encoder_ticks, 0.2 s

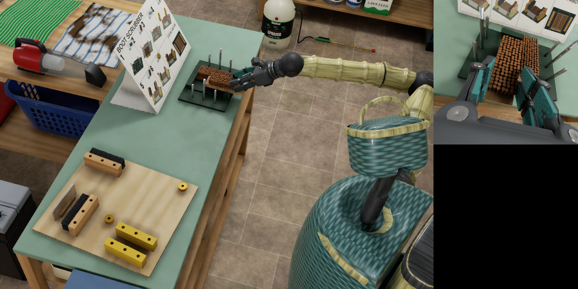R joints 93 80 93 120 73 45 26, 758 -383 88, 74 30 -60, 37 -93 0, 45. Torso joints 491. Camera -99 867 1417, 40 -53 -75, -76 -65 5
3107,2961,3102,3410,2877,2558,2345,45,491

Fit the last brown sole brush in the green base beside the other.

3098,2962,3092,3413,2858,2542,2354,35,491
